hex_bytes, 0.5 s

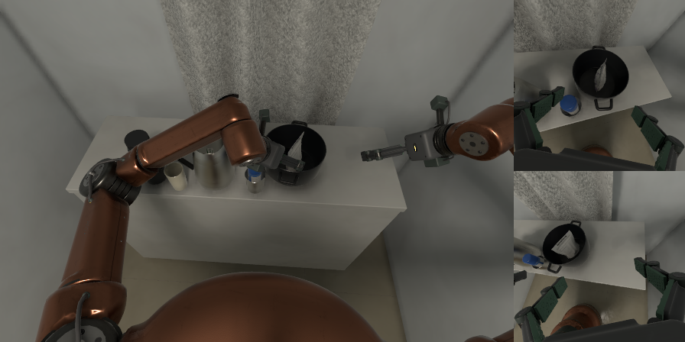R 353 554 466, -17 82 55, 95 0 30, 138. L 59 611 494, 32 78 54, 87 0 -50, 138. Camera 847, 0 81 58, 100 0 0

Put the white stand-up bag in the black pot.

done
